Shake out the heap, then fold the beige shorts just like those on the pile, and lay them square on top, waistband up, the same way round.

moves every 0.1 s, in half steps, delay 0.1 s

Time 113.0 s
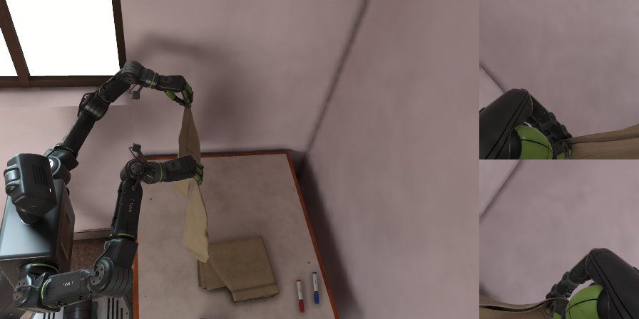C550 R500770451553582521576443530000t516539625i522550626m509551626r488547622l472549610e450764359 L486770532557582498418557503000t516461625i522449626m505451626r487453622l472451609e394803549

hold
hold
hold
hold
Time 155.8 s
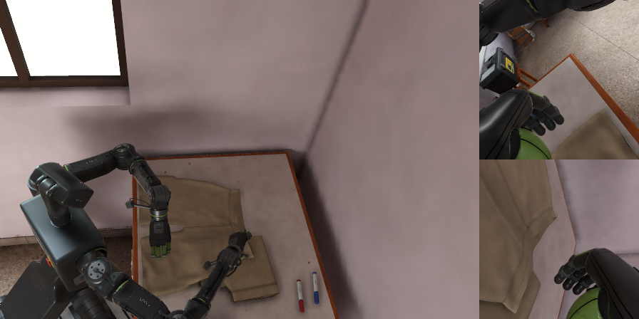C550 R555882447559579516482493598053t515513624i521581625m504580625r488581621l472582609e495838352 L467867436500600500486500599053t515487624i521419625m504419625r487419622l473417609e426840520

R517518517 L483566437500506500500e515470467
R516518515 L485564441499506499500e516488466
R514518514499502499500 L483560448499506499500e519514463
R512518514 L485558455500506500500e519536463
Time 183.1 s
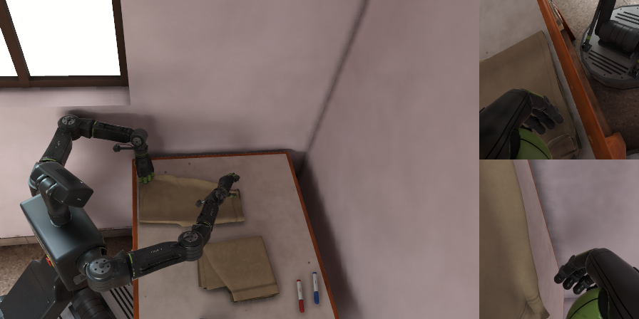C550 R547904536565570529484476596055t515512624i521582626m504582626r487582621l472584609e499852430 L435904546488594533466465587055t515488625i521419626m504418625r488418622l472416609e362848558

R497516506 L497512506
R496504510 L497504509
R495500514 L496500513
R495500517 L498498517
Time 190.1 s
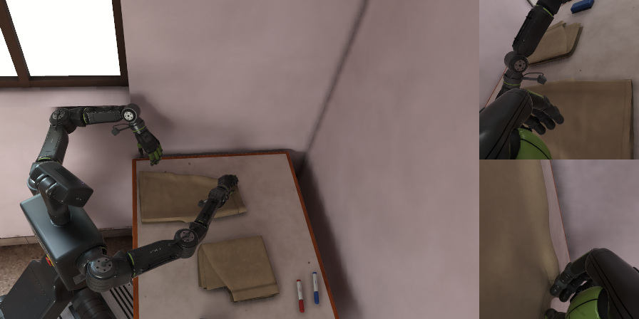C550 R546909540562574528474486595016t515531624i521562625m504562626r487563622l472565609e494860436 L445867542500600500424500565055t515488625i521419626m504418625r488418622l472416609e356838558

hold
R499498499t500494500i500506500m500506500r500506500l500506500
R496500502t500483500i500518500m500518500r500517500l499517500
R494502503t500481500i500520500m500516500r501517500l499517500
R497500503i500514500m500514500r500514500l501513500
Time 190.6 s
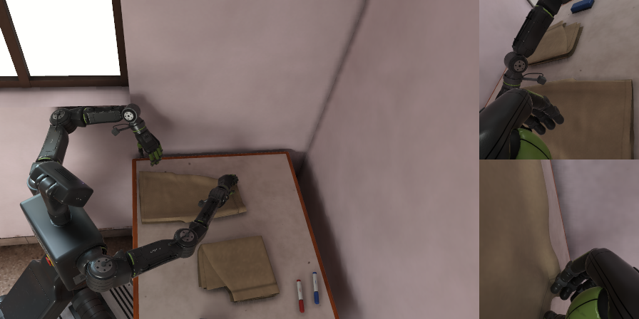C550 R545909541562574528474486595028t515525625i521568625m504569626r487569622l472571610e493860437 L445867542500600500424500565055t515488625i521419626m504418625r488418622l472416609e357838558

R497500503i500507500l501506500
R496502502t500496500i500504500
R496502502
R496500502t501498500
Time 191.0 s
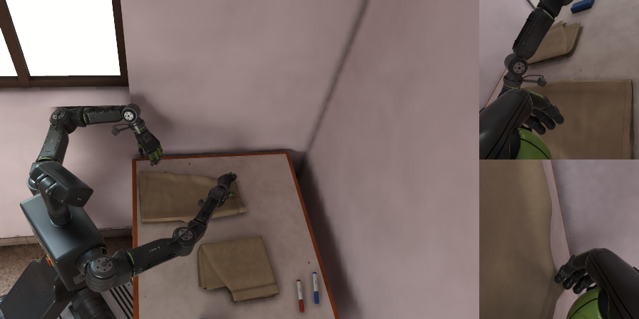C550 R545910542562574528474486596056t514512624i521582625m504582626r487583622l472585610e492861439 L445867542500600500424500565055t515488625i521419626m504418625r488418622l472416609e357838558

R496500502
R497498503
R497498503t502501500
R496500502t502502500
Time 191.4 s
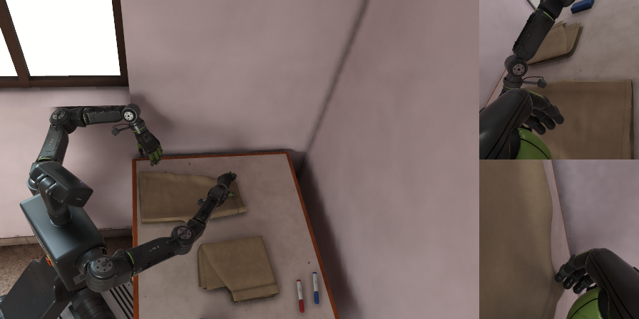C550 R545910543562573528474486596059t514509624i521584625m504583626r487583622l472585610e490861441 L445867542500600500424500565055t515488625i521419626m504418625r488418622l472416609e357838558

R496500502
R496498502t502503500i501500500
R496498502i500499500
R496498502t503503500
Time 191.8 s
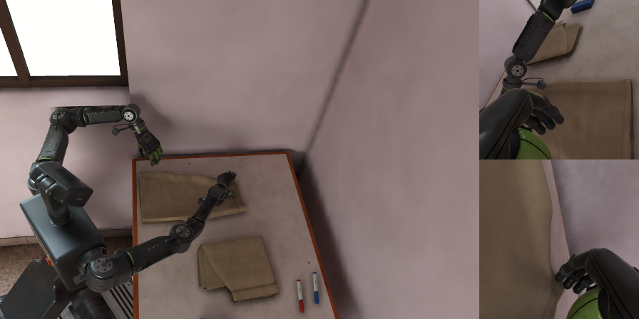C550 R544910544562573528474486596059t514509624i521584625m504583626r487583622l472585610e489862442 L445867542500600500424500565055t515488625i521419626m504418625r488418622l472416609e357838558

Rt503503500
hold
Rt503503500
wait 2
R493466496499506504500t501507500i500497500m500498499r500494500l500494500
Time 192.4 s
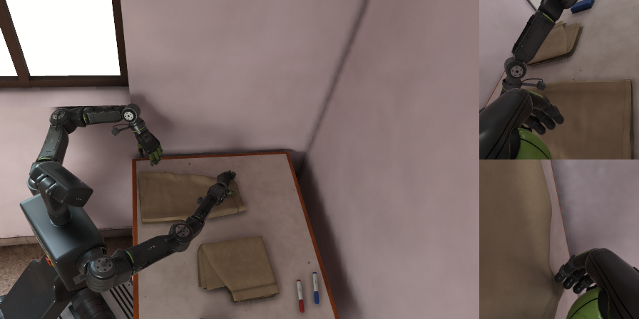C550 R544910545562574528474486596057t515511624i521583625m504583626r487583622l472585610e488862443 L445867542500600500424500565055t515488625i521419626m504418625r488418622l472416609e357838558

R490436493499512510500t502522497i500489499m500493498
R491436489500516511500t502535491i500481497m501489497r500494500l500495499
R491458486499518513500t502532490i500481496m501488498r500494500l500495499e513462493
R491474486500518514500t499485503i500506501m500502501r500501500l500502500e508472500
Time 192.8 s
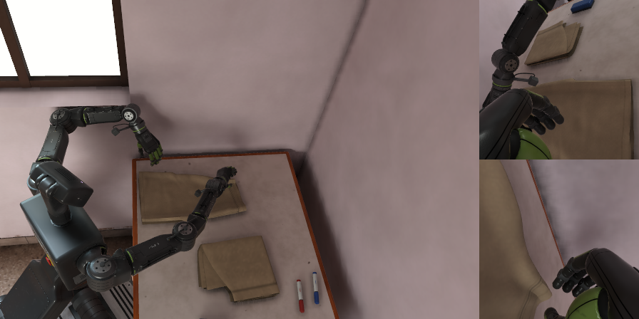C550 R542900544559578521484486598018t517538619i521568623m504574623r487577622l472578609e492854441 L445867542500600500424500565055t515488625i521419626m504418625r488418622l472416609e357838558

R496486490500512508500
hold
Rm500502501
Ri500500501l501499500
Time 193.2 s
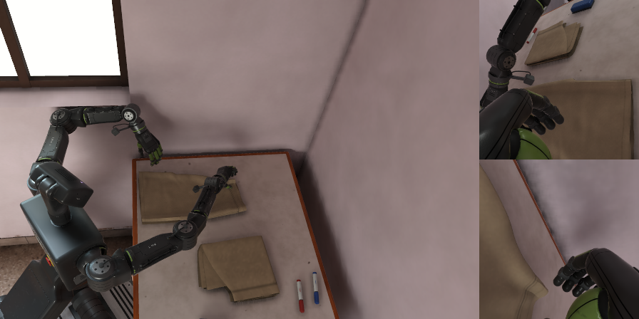C550 R542898542556581517491485599045t515518624i521577625m504578625r487578622l472581609e494850440 L445867542500600500424500565055t515488625i521419626m504418625r488418622l472416609e357839558

R498496493502506504500i500499500
R498496487502514510500i500499500
R498494484502520513500
R498494484502522513500
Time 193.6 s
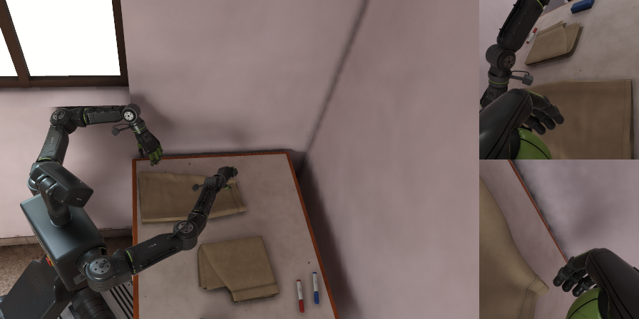C550 R542898541553583514499484599046t515516625i521577625m504578625r487578622l473580609e494850439 L445867542500600500424500565055t515488625i521419626m504418625r488418622l472416609e357839558

R500496486503522514500
R500496486503522514500
R500496483502524516500
R500496483503524517500
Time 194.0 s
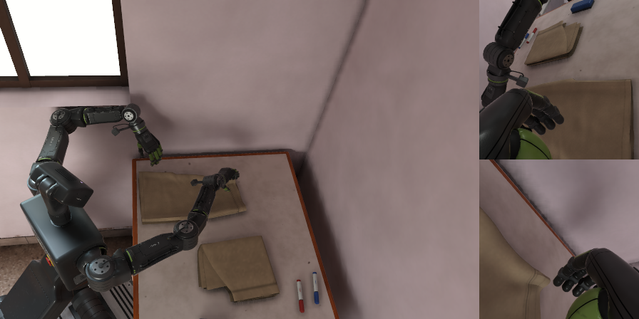C550 R541897538546589507518483597046t515516625i521577625m504578625r487578622l473580609e494849439 L445867542500600500424500565055t515488625i521419626m504418625r488418622l472416609e357839558

R500496486503524517500
R500496486502526518500
R500496486502528518500
R503496486502530518500
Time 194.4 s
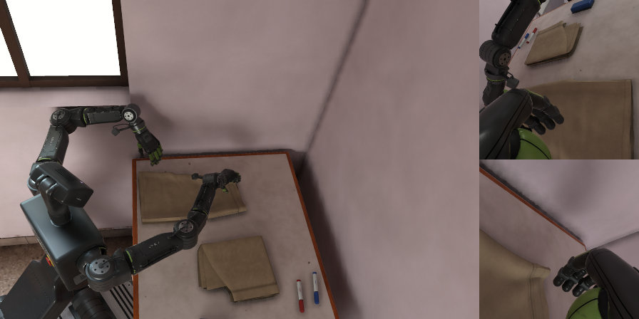C550 R541897535534594502539485591046t515516625i521577625m504578625r487578622l473580609e494848439 L445867542500600500424500565055t515488625i521419626m504418625r488418622l472416609e357839558

R501496487502530518500
R500496489503528520500
R501496490503528520500
R503498489503530520500
